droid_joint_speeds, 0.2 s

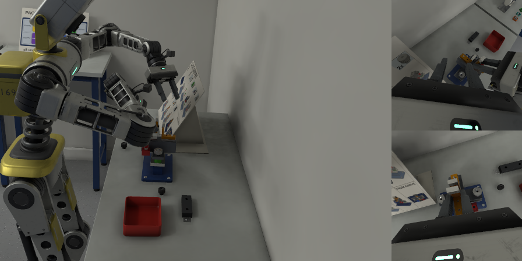R joints 71 2 -89 117 -149 113 103, 376 56 165, 68 -1 -73, -2 -100 -1, 19. L joints 90 73 -87 126 -82 45 -8, 426 148 250, 39 -64 -67, -86 -51 -1, 45. Torso joints 470. Base. Camera 391 -1369 821, 8 90 -42, 100 -5 8

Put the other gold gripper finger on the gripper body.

[0.12, 0.03, -0.17, 0.00, 0.09, -0.15, 0.13, 1.00, -0.01, 0.00, 0.00, 0.00, -0.01, -0.01, 0.00, 0.59, 0.003, 0.000, 0.000, 0.00]
